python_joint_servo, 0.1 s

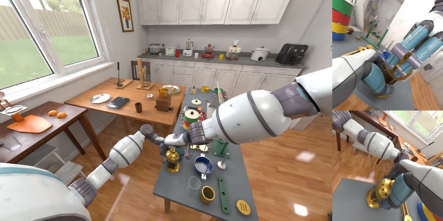R joints 134 4 -136 110 57 -8 49, 527 198 128, 1 -1 -100, 10 100 0, 73, tips 22 8 153, 30 101 154, 6 102 154. L joints 30 31 -5 91 101 -88 -10, 534 197 52, -60 -68 -42, -75 66 0, 49, tips 21 -21 153, 30 -89 154, 6 -91 154. Torso joints 481. Base. Camera 190 42 700, 70 41 -59, 51 -86 0
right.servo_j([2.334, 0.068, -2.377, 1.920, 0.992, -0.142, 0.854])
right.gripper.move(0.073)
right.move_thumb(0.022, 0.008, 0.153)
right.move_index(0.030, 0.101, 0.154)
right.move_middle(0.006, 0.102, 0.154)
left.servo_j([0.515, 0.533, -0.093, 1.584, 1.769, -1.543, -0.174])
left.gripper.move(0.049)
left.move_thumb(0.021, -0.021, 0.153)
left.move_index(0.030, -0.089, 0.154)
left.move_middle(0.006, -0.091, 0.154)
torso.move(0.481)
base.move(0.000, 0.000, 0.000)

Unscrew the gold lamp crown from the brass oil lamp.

right.servo_j([2.443, -0.093, -2.544, 1.833, 0.819, 0.198, 0.964])
right.gripper.move(0.058)
right.move_thumb(0.022, 0.034, 0.151)
right.move_index(0.029, 0.091, 0.154)
right.move_middle(0.006, 0.096, 0.154)
left.servo_j([0.516, 0.532, -0.096, 1.581, 1.765, -1.542, -0.176])
left.gripper.move(0.034)
left.move_thumb(0.024, -0.054, 0.146)
left.move_index(0.029, -0.070, 0.149)
left.move_middle(0.006, -0.081, 0.152)
torso.move(0.482)
